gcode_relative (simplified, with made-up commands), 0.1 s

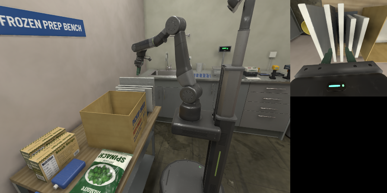R 531 -231 390, 22 -3 -97, -12 99 -6, 42. Base. Camera 60 890 650, 32 -87 -38, -94 -33 -5

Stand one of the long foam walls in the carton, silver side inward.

G91 G1 X8.6 Y4.4 Z0.8 A1.0 B-1.8 C-0.6 S41.9
